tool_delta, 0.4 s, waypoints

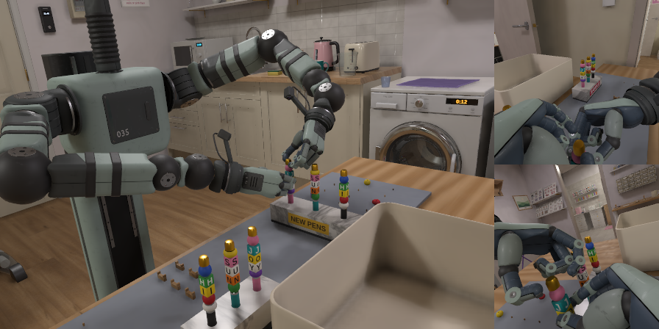R 66 302 763, 64 38 67, 73 0 -69, 2, tips 13 27 104, 14 47 105, 5 38 53, -8 36 47. L 62 267 763, -70 70 -11, -17 -1 99, 17, tips 14 -18 91, 14 -60 91, 5 -37 61, -8 -34 55. Base. Camera 410, -3 32 95, 100 8 0

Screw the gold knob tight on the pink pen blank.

R500500499500500500498t506538478i509464473m500500500r500500500 L500499496529500472499t499500500i500500501m500500501r500500500 B500500500
